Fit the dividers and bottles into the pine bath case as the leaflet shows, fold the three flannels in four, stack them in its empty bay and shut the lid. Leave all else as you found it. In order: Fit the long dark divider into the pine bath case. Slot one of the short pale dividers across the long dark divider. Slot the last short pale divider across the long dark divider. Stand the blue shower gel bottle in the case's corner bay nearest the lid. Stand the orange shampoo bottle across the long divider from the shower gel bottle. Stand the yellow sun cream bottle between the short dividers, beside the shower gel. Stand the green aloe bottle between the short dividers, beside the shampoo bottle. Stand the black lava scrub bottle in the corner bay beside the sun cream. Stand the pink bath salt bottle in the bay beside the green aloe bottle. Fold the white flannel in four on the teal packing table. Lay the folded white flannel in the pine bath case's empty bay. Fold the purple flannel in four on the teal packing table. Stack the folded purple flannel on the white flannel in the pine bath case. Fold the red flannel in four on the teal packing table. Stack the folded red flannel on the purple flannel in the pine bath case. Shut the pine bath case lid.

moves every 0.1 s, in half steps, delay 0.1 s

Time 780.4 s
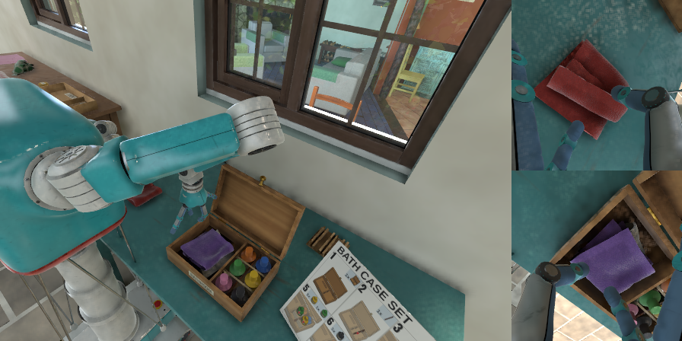C537 R462660388500600500582500443027t500480623i596500608m500520623r408500612e502556354 L383679457551577461562436455045t500529623i592500612m500470623r404500608e283628471

Lt500490501m500489501
Lm500487502
Lt500490501m500487502
Lt500492499m500487500
Lm500487500
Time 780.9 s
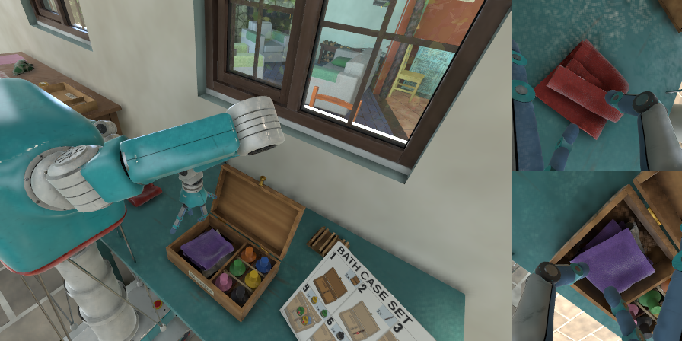C537 R462660388500600500582500443027t500480623i596500608m500520623r408500612e502556354 L383679457551576461562436455047t500520624i592500612m500460625r404500608e283628471

Lm500487499
Lm500487499
Lm500487498
Lm500487497
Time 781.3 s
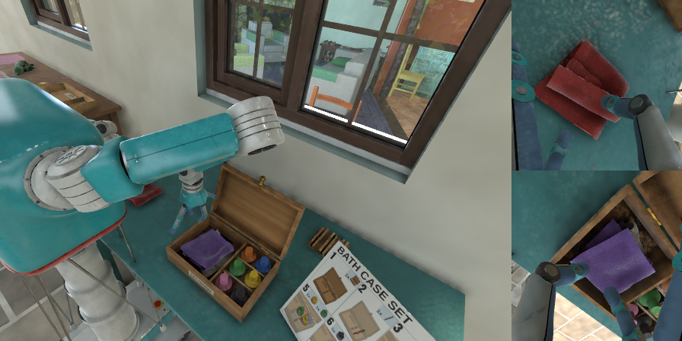C537 R462660388500600500582500443027t500480623i596500608m500520623r408500612e502556354 L383679457551576461562435455056t500515623i592500612m500446625r404500608e283628471

Lm500489497
Lm500491498
hold
Lm500496499
